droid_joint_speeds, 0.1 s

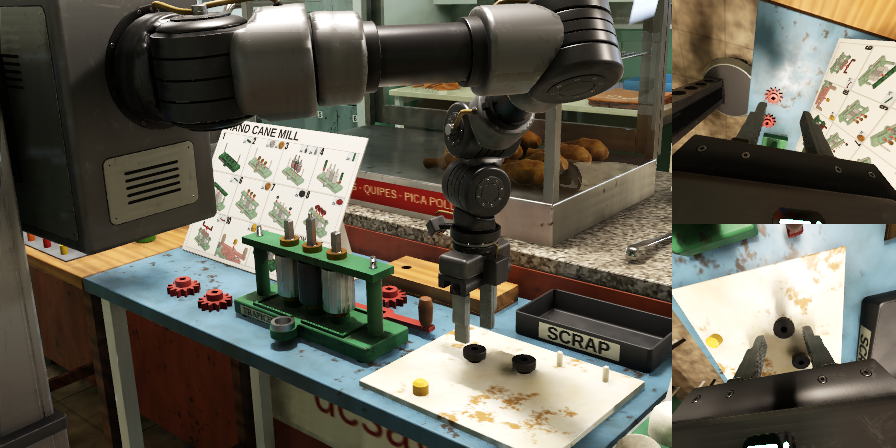R joints 94 43 -124 109 -59 -7 65, 460 -322 63, 0 0 -100, 100 -3 0, 51. L joints 119 52 -119 131 -74 10 74, 407 337 241, 0 0 -100, 100 -3 0, 48. Torso joints 805. Base. Camera -442 -908 557, 69 65 -30, 67 -74 -5

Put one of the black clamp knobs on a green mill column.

[-0.10, -0.03, -0.01, -0.08, 0.06, -0.05, -0.04, 0.54, 0.00, -0.01, 0.00, 0.00, 0.00, 0.00, 0.01, 0.56, -0.001, 0.000, 0.000, 0.00]
